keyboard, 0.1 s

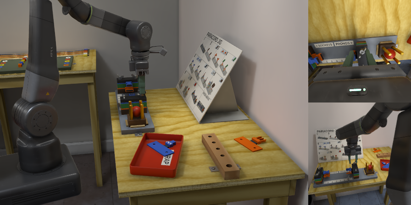R -59 464 1361, 0 100 0, 14 0 -99, 36. Base. Camera 1395, -1 36 93, 100 2 0

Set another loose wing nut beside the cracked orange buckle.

> d1 f2 s2
